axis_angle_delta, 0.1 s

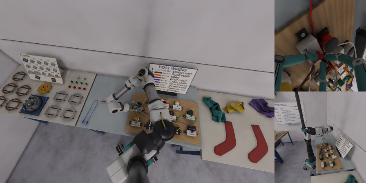R 333 -259 52, -18 -68 -72, -17 -69 70, 16, tips 0 -13 199, 9 13 201, -8 12 201. Base. Camera 32 -41 1104, 38 -27 -89, -59 -81 0

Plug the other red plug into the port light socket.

position: -0.1 -0.4 0.2; rotation: 0.95 -0.22 -0.24 0.4; gripper: 2.1; thumb: 0.0 -0.3 0.0; index: 0.1 0.3 -0.1; middle: -0.2 0.3 0.0
base: 0.0 0.0 0.0
